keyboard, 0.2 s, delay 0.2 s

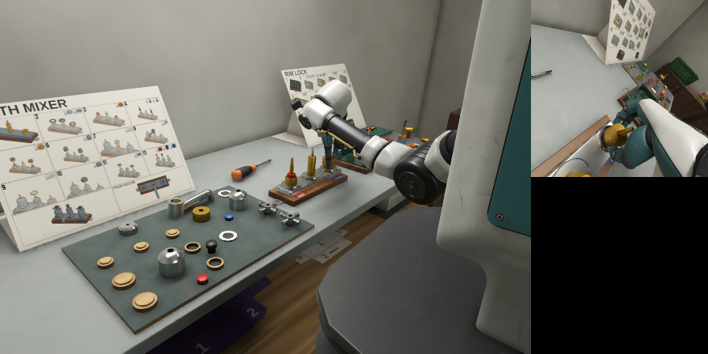R 194 367 998, 0 100 0, 37 0 93, 36, tips 11 22 124, 25 72 126, 6 73 126, -10 43 56, -22 42 51. Base. Camera 434, 1 39 92, 100 -2 0

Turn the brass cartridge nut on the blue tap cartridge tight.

> f1 w1 q9 z5 thumb 1 4 0 index 0 -3 0 middle 0 -4 0 ring 0 -1 5 little 1 -1 3
